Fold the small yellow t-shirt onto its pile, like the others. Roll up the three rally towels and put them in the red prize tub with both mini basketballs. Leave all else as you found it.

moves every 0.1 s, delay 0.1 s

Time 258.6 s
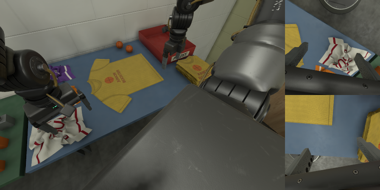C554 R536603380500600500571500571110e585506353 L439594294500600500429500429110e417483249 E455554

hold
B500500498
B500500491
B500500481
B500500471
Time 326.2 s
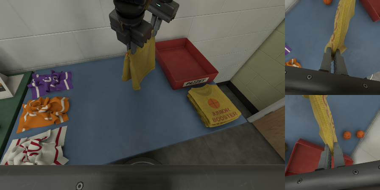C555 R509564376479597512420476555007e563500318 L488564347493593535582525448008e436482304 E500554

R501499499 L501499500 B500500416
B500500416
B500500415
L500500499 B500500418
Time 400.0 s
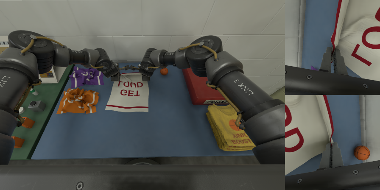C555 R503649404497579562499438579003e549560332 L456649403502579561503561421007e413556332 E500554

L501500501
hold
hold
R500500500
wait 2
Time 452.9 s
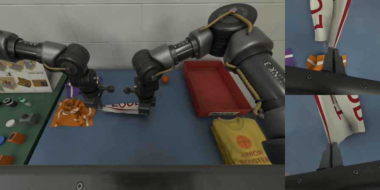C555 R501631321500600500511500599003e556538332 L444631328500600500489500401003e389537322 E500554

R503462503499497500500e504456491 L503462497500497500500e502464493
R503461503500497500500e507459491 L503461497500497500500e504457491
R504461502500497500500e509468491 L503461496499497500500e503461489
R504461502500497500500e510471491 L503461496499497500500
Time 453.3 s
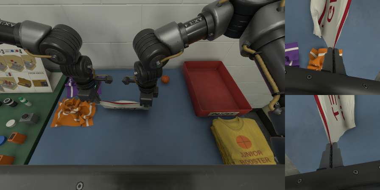C554 R503616323500600501507499600003e558522329 L445616327500600500493500400003e390522318 E500554

R504462501e510472490 L503461496500497500500
R502461500499498500500 L502461496500497500500
R503461498500497500500 L502461494
R503462496 L503462492500498500500e500471483
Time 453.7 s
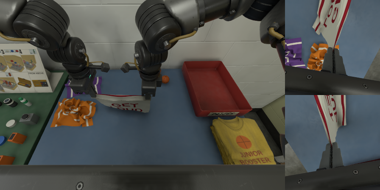C555 R504601323500600500504500600003e562511324 L446600325501600500496500400003e389511313 E500554

R503462494500498500500e506467482 L503462490500498501500e504463479
R503462493499498499500e505463478 L503462488500498501500e504464477
R504461491500498499500e506465478 L503462487499498500500e501470478
R503462489500498500500e508472480 L503462486499498500500
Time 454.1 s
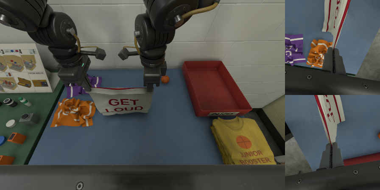C554 R505585320500600500501500600003e565497317 L447585320500600500499500400003e390498304 E500554

R502462489500498500500 L503461485500498500500
R503462488499498500500 L503461484500498500500
R503463488500498500500 L503463484500498500500
R502475491 L502476490
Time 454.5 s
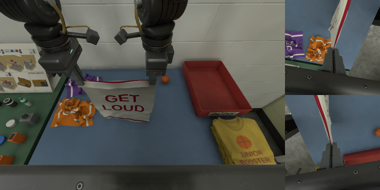C555 R506570315500600500498500600003e568488309 L449569314500600500502500400003e389489295 E500554

L501490496
R500500501
hold
hold
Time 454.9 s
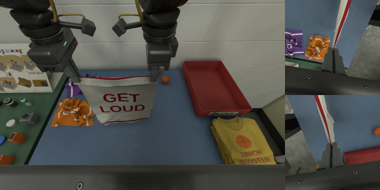C555 R506567314500600500498500600003e569486307 L449567313500600500502500400003e389487293 E500554

L500500499
hold
R500499498 L500500498
L500500499
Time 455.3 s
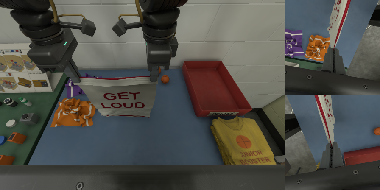C554 R506567314500600500498500600003e569487308 L449567313500600500502500400003e389488294 E500554

R500500499
hold
hold
hold
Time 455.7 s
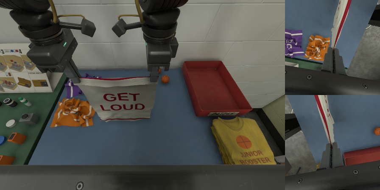C555 R506567314500600500498500600003e569486308 L449567313500600500502500400003e389488294 E500554

hold
hold
hold
hold
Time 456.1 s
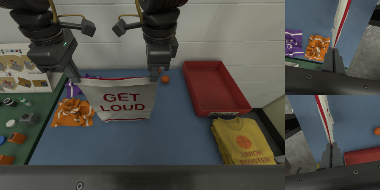C555 R506567314500600500498500600003e569486308 L449567313500600500502500400003e389488294 E500554

hold
hold
hold
hold
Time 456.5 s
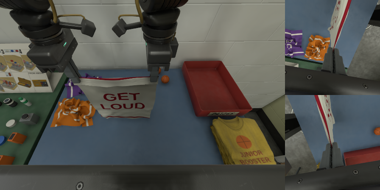C555 R506567314500600500498500600003e569486308 L449567313500600500502500400003e389488294 E500554

hold
hold
hold
hold
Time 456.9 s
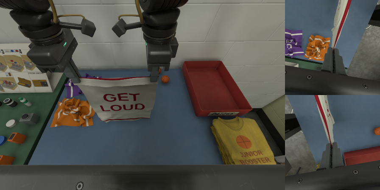C555 R506567314500600500498500600003e569486308 L449567313500600500502500400003e389488294 E500554

hold
hold
hold
hold
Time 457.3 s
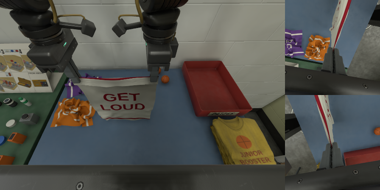C555 R506567314500600500498500600003e569486308 L449567313500600500502500400003e389488294 E500554

hold
hold
hold
hold
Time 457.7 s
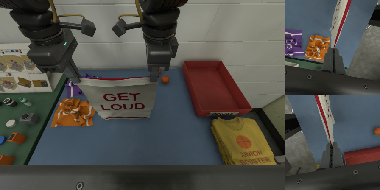C555 R506567314500600500498500600003e569486308 L449567313500600500502500400003e389488294 E500554

hold
hold
hold
hold
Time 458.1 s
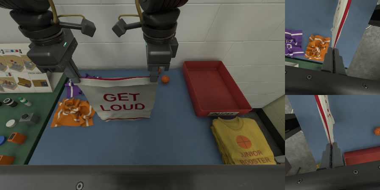C555 R506567314500600500498500600003e569486308 L449567313500600500502500400003e389488294 E500554

hold
hold
hold
hold
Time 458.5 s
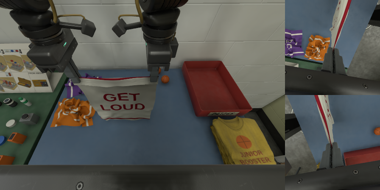C555 R506567314500600500498500600003e569486308 L449567313500600500502500400003e389488294 E500554

hold
hold
hold
hold
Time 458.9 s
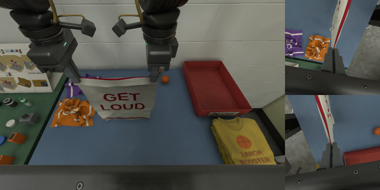C555 R506567314500600500498500600003e569486308 L449567313500600500502500400003e389488294 E500554

hold
hold
R501507496501500500500 L499507495501500500500
R502514492503500500500 L499514492503500500500
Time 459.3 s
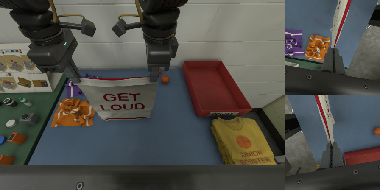C555 R506568314500600501498499600003e569487308 L449568312500600501502501400003e388488294 E500554

R502518492504500500500 L499518492504500500500
R501517497504500500500 L499517497504499500500
R501517504503500500500 L499517503503499500500e502504507
R501518510503500500500 L499518510503500500500
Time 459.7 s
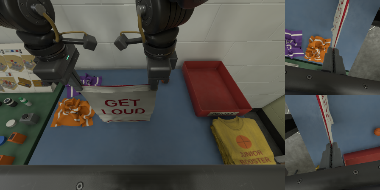C554 R507575312500600506498494600003e568490311 L449575311500600506503506400003e388490296 E500554

R501518516504500500500 L499518516504500501500
R500518520504500500500e494509506 L498518521504500501500
R500519522504500500500 L498519522504500501500
R500522523505500499500 L498522523505500500500
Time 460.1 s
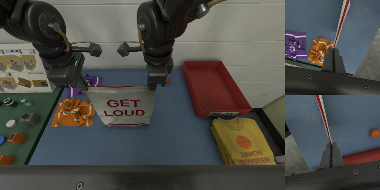C555 R506582319499599511498489599003e566493314 L448582318500599510502510401003e390494302 E500554

R500523524505500499500 L499523523506500500500
R500525525505500500500 L498525525506499501500
R500526526505500500500 L498526526505499501500
R501527527506500500500 L499527527505500501500
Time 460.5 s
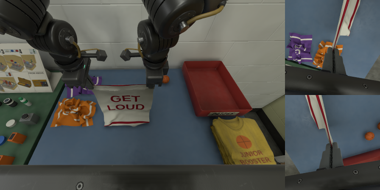C555 R506592329499599517498483599003e563500319 L448592327500598517503517402003e392502309 E500554

R501526526506500500500 L499526526506500500500e505519515
R500526526506500500500 L498526526506500500500e504519514
R500525525506500500500 L498526525506500500500
R500525525506500500500 L498525525506500501500
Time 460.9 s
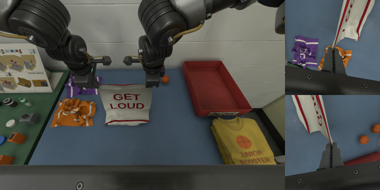C554 R506602339499597524498476597003e561508323 L448602338500597524502524403003e393510315 E500554

R500525525506500500500e494517508 L498525525506500501500
R501525526505500500500 L498525525506500501500
R501525526505500500500 L498526525505500500500
R500525525506500500500 L498525525505500500500
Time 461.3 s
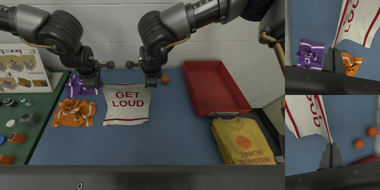C555 R506612349499595531498469595003e559516327 L448612347500595531502531405003e395519320 E500554

R500525525506500500500 L498525526506500500500
R500525525506500500500 L498525526506499501500
R501525525505500499500 L498524525506499501500
R501524525506500499500 L498523525506500501500e504519507
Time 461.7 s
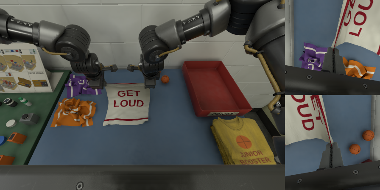C555 R506622358499593538498462593003e557525330 L448622357499593538503538407003e396528323 E500554

R501522525506500500500 L498523524506500500500e504518506
R500522524506500500500 L498523524505500500500e502518505
R500522524505500500500 L498522524505500500500e502521505
R500522524505500500500 L498522524506500501500
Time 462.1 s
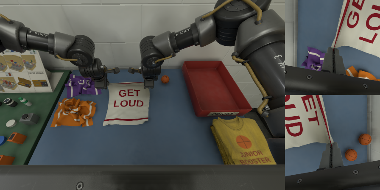C555 R505631368499590544498456590003e555533332 L447631367499590544502544410003e397536325 E500554

R501521525506500500500 L498521524506500501500
R501521524506500500500e493518502 L498521524506500501500
R501520524506500500500e493519502 L498520524506500500500
R500518523506500500500e498523502 L497519523506500500500
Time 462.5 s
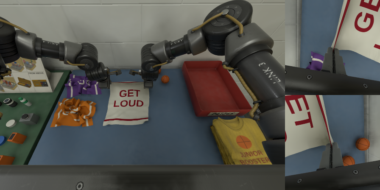C555 R505640377499586550498450586003e553541332 L447640376499586550502550414003e399544327 E500554

R500516522506500500500e503527502 L497516522505500500500
R501514521505500500500 L498514520505500501500
R501511521505500500500 L499512520505500501500
R501509520504500500500 L498509519504500501500
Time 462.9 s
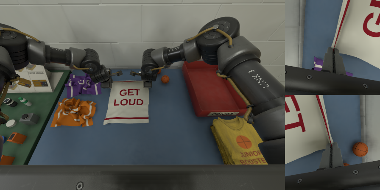C555 R505646385498583556498444583003e553550333 L447645384499583556502556417003e400550328 E500554

R500507519504500500500e499514500 L498508519504500500500
R500506518504500500500e501517499 L498506518504500500500
R501506515504500500500e502514500 L498506514504500500500
R502505510504500500500e500511499 L499505510504500501500
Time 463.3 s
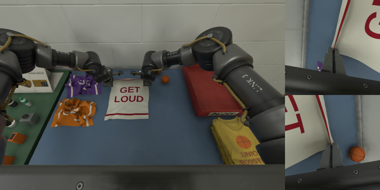C555 R505649392498580560498440580003e553556333 L447649391499580560502560420003e402554328 E500554

R502504504505500500500 L499504504505500501500
R501503499506500500500 L499503499506500500500
R501503495506500500500 L499503494506500500500
R501503493507501499500 L499503493507500500500e490511496
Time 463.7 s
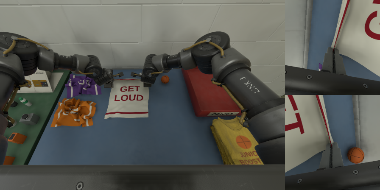C555 R505650392498576565498434576003e554558333 L447650391499576565502565424003e401556328 E500554

R501504492507501500500 L499503493507500501500e489515495
R500504492507500500500e503510499 L499504493507499501500e490515496
R501503493507500500500e505512499 L499504493507499501500
R501504493506500500500e506513499 L500505492506500500500
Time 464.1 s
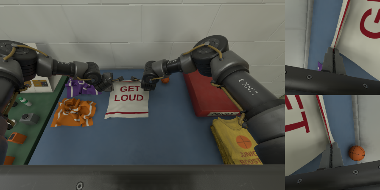C555 R505652389498569572498428569003e555562333 L447652388498569572502572431003e398561327 E500554

R502506492505500500500 L499506492506500500500e494511496
R501506493504500500500 L499506493505500500500e494511496
R500505495503500500500 L499504495e496509497
hold
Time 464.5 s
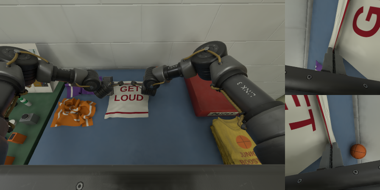C555 R505654387498565576498424565003e556565332 L447654385499565576502576435003e396565325 E500554

hold
hold
L499500500
hold
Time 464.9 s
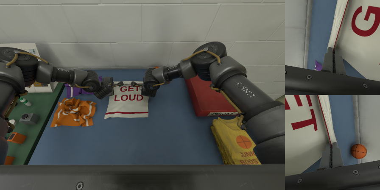C555 R505654387498564577499423564003e555565332 L447654385499565576502576435003e396565325 E500554

hold
R501500497 L499500497
R501500494500500500506 L500500494500500501510
L500499495500500501507
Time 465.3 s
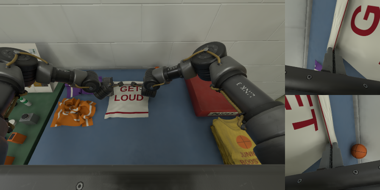C555 R505654385498564577498423564003e556566332 L447654384499565576501576435003e396565325 E500554

R501499498
R500499500 L500499500
hold
hold
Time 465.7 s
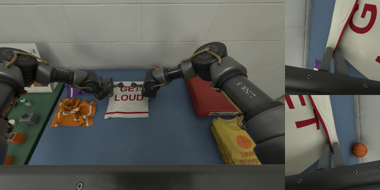C555 R505654385498564577498423564008e556566332 L447654384498565576501576435009e395565325 E500554

R500499500500500500509 L500499500500500500508
hold
hold
hold
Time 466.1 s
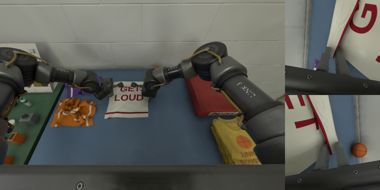C555 R505654385498564577498423564017e556565332 L447653384498565576501576435017e395565325 E500554

hold
R500499499 L501499499
R500498498 L501498498
R500495494 L501495494
R500492490 L500492490
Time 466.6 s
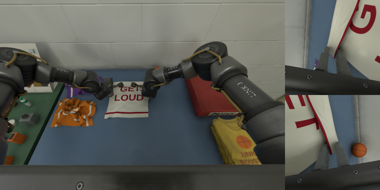C555 R505653384498564577499423564017e556565332 L447653383498565576501576435017e395565325 E500554

R500490488 L500490488
R500489488499500500500 L500489487
R501487489495501499500 L500487490496500499500
R500485493490501499497 L501486493490500499497
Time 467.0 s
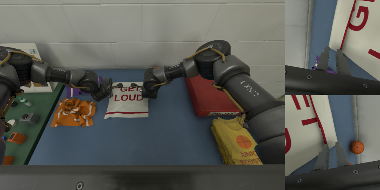C555 R505648379498566575498425566017e558563333 L447648378499566575501575434017e392563324 E500554

R497490501486500499500e500482502 L503490502486500500500
R494496510484500500494 L506496510484499500500
R490500515482500500500 L509500515482499500496
R490501516482500500500 L509501516482500500494
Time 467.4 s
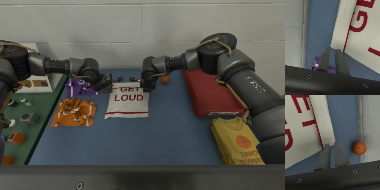C554 R503646382499580560498440580011e557558333 L449646381499580560502560420010e397558326 E500554

R490500515482500499500 L509500516482500500500
R490500514483500499496 L508500515482500500500
R490500514483500499500 L509500514482500499500
R491501514483500500495 L509500515483500499494
